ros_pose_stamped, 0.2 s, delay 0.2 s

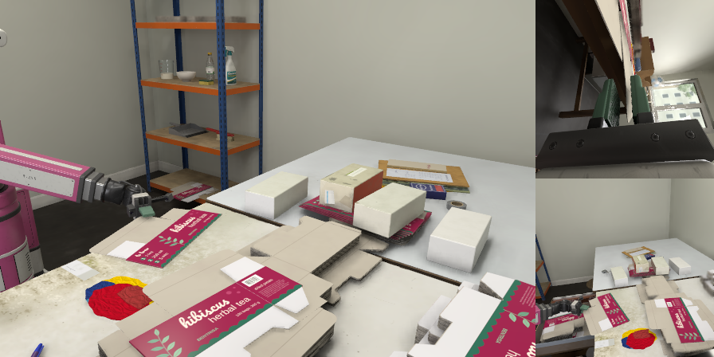R 536 261 -1, 92 -40 -3, 4 1 100, 18. Camera 1578 -505 581, -56 76 -34, 80 60 1
pose: {position: {x: 0.5364, y: 0.2611, z: -0.0014}, orientation: {x: 0.594, y: 0.402, z: 0.374, w: 0.587}}
gripper: {position: 0.0177}

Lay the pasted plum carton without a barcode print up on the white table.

pose: {position: {x: 0.5384, y: 0.2501, z: -0.0003}, orientation: {x: 0.593, y: 0.402, z: 0.374, w: 0.589}}
gripper: {position: 0.0077}
